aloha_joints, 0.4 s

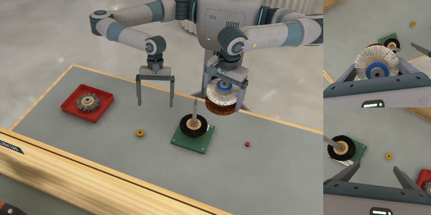R joints 99 46 -88 118 -99 83 -121, 614 -192 135, 35 8 -93, 24 -97 0, 128. L joints 120 17 -101 71 117 -98 33, 669 93 300, 0 1 -100, -32 -95 0, 116. Torso joints 605. Base. Camera 1433 151 1082, -63 -24 -74, -33 94 -3
[2.088, 0.305, -1.767, 1.232, 2.040, -1.706, 0.582, 0.90, 1.720, 0.798, -1.538, 2.062, -1.732, 1.456, -2.110, 1.00, 0.605, 0.000, 0.000, 0.000]

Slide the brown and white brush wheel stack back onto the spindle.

[2.098, 0.154, -1.743, 1.232, 2.087, -1.667, 0.728, 0.85, 1.686, 0.668, -1.577, 1.566, -1.562, 1.524, -2.550, 1.00, 0.606, 0.000, 0.000, 0.000]
